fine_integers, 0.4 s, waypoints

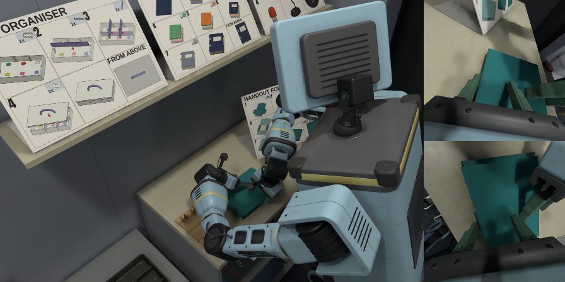R 358 -67 40, 35 -9 -93, 90 -25 36, 71. L 462 -101 36, -29 -72 -63, -96 27 13, 60. Base. Camera -24 754 1063, 45 -63 -63, -84 -54 -6
35837,-6669,3970,22500,17183,3288,7069,46182,-10089,3645,14529,-18033,5407,6016,0,0,0

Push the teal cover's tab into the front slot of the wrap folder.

36435,-6859,3921,22474,17119,3338,7032,45905,-10002,3350,14539,-18084,5351,5956,9,-2,1
